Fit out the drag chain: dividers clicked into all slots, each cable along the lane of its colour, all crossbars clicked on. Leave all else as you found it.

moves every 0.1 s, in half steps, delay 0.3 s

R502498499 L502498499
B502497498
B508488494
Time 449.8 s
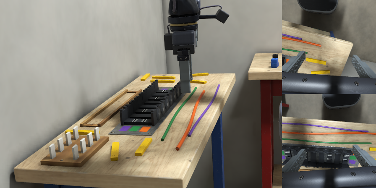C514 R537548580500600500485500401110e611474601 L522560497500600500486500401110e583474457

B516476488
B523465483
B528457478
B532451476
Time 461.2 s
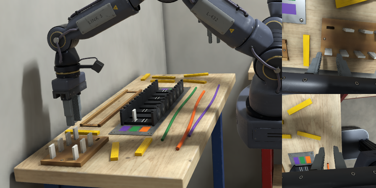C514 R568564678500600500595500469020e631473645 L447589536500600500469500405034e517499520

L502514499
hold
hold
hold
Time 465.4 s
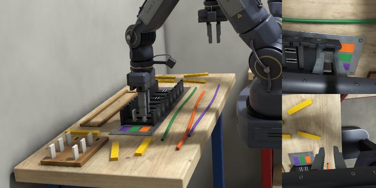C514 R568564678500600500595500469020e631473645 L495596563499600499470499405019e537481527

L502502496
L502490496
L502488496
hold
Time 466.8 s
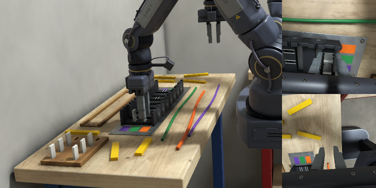C514 R568564678500600500595500469020e631473645 L495597563500600500469500405034e535482526

L497450492
L473448465
L447458435
L431476417
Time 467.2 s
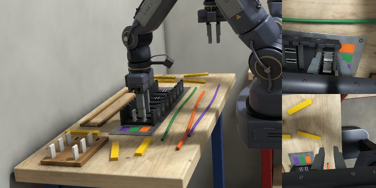C514 R567564678501600500595500469020e631473645 L495595563500600500469500405034e536482525

L425490409
L426498408
L426500408
L429502411
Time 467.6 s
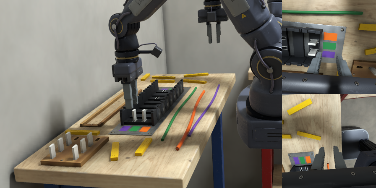C514 R568564678500600500595500469020e631473645 L484586551500600500469500405034e538481518

L433506416
L447516435
L462522454
L483516478
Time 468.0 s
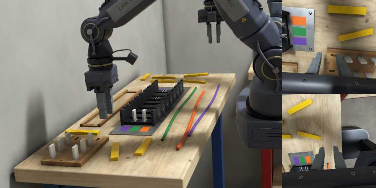C514 R568564678500600500595500469020e631473645 L468586531501600500469500405034e532486513

hold
hold
hold
hold
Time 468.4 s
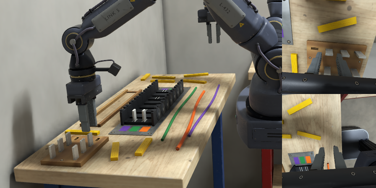C514 R567564678500600500595500469020e631473645 L459590520501600500469500405034e526492511

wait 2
L501498502
hold
L503498500
hold
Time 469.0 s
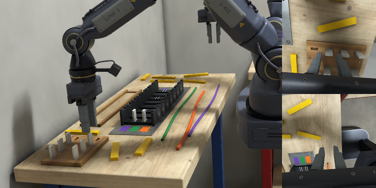C514 R568564678500600500595500469020e631473645 L459590520500600500469500405034e526492511

hold
L500518500
L499538498
L500540497
L502528499501500502466
L502512499
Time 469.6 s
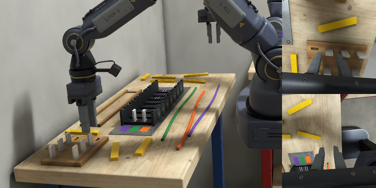C514 R568564678500600500595500469020e631473645 L459591521500600500469500405034e525492511

hold
hold
hold
hold
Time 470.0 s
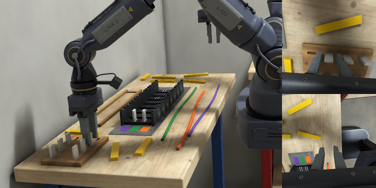C514 R567564678500600500595500469020e631473645 L459598520500600500469500405034e523495511

L501494502
L501466502
L504436505
L516422528498500501500
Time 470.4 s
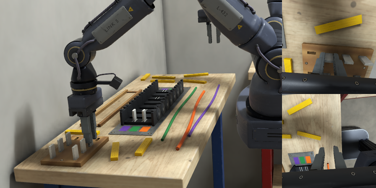C514 R568564678500600500595500469020e631473645 L459598520500600501469500405019e523495511

L534426557498500501500
L547454585500500503500
L555482601499500506500
L559496609499500506500
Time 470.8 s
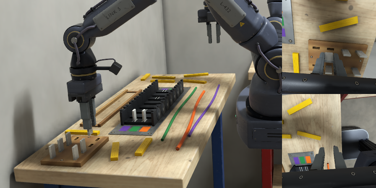C514 R567564678500600500595500469020e631473645 L460586523499600500470500405019e528490511

L560498608499500506500e521482527
L560500608500500507500
L561500612500500507500
L560498611500500507500
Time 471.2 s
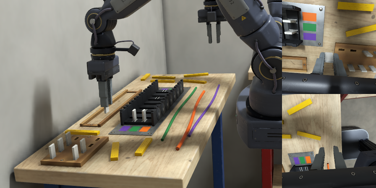C514 R568564678501600500595500469020e631473645 L471580544496600499470498405019e536483518

L558500609500500507500
L559512606501500504500
L556524599501500504500
L537542565
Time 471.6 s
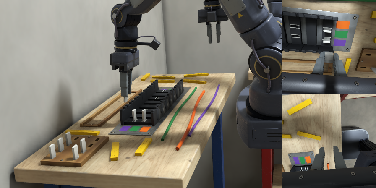C514 R568564678500600500595500469020e631473645 L484580569490599499470496405019e539480526

L515550526
L502536503
hold
hold
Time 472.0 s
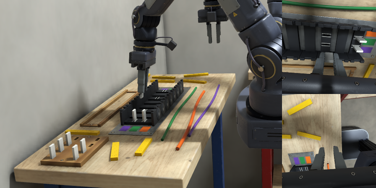C514 R568564678500600500595500469020e631473645 L495586589487599498470494405019e539481539

hold
hold
hold
hold
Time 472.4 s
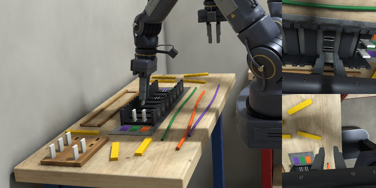C514 R568564678500600500595500469020e631473645 L495591589487599499470495405019e538482541

L502498496
hold
L500500497
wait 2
L502510499
L504522499
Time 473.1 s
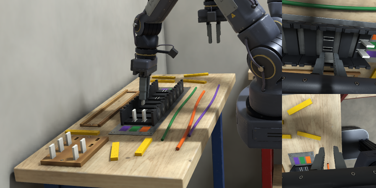C514 R568564678500600500595500469020e631473645 L495591589487599499470495405019e538482541

L503524498
L502518499
L506510501
L508506501499500498500
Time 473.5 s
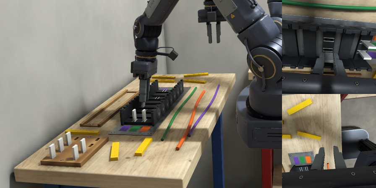C514 R568564678500600500595500469020e631473645 L495593589487599499470495405019e537483542

L506508501501500484500
L500512500502500473500
L495520496503500480500
L499524498
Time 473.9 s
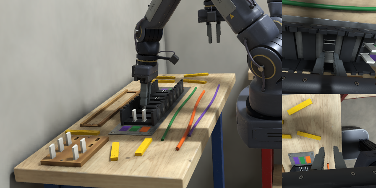C514 R568564678500600500595500469020e631473645 L495596589487599499470495405019e536484544

L500522497
hold
L500512497500500500500
L500502497
